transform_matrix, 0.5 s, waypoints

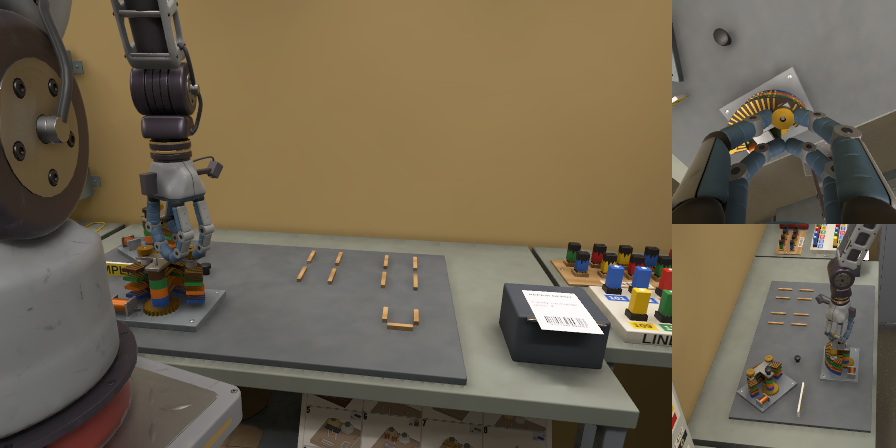R 622 191 117, -1 0 -100, -21 -98 0, 19, tips 18 -18 147, 18 17 147, -18 8 143, -18 -6 143. Base. Camera 84 -312 388, 87 38 -31, 40 -92 1
matrix: 0.978 -0.210 -0.008 0.622 -0.210 -0.978 -0.002 0.191 -0.007 0.004 -1.000 0.117; gripper: 0.019; thumb: 0.018 -0.018 0.147; index: 0.018 0.017 0.147; middle: -0.018 0.008 0.143; ring: -0.018 -0.006 0.143
base: 0.000 0.000 0.000

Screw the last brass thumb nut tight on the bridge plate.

matrix: 0.638 -0.770 -0.008 0.627 -0.770 -0.638 0.002 0.201 -0.007 0.005 -1.000 0.117; gripper: 0.022; thumb: 0.018 -0.020 0.147; index: 0.018 0.018 0.147; middle: -0.018 0.010 0.143; ring: -0.018 -0.008 0.143
